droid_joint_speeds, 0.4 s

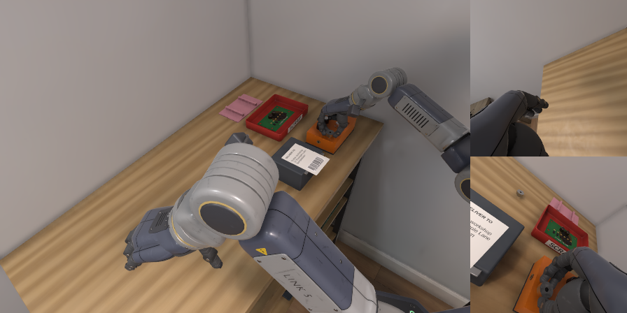R joints 15 -10 31 114 16 -70 -17, 332 -414 73, -1 1 -100, 89 -45 -1, 16, tips 14 32 124, 24 64 125, 7 63 125, -10 40 60, -21 40 55. L joints -4 42 -3 99 -2 -104 6, 553 154 277, 0 0 -100, -100 0 0, 96, tips 15 12 123, 21 -106 124, 4 -106 125, -13 -107 122, -28 -104 102. Torso joints 697. Base. Camera 377 324 697, 25 -66 -71, -96 -27 -9

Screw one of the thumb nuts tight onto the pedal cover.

[-0.09, 0.10, -0.67, -0.04, -1.56, -0.39, 2.41, 0.99, 0.000, 0.000, 0.000, -0.002, -0.001, -0.002, 0.000, 0.000, 0.000, 0.000, 0.002, -0.008, -0.001, 0.003, -0.005, 0.00, 0.00, 0.00, 0.00, 0.00, 0.00, 0.00, 0.00, 0.000, 0.000, 0.000, 0.000, 0.000, 0.000, 0.000, 0.000, 0.000, 0.000, 0.000, 0.000, 0.000, 0.000, 0.000, 0.000, 0.000, 0.000, 0.000]
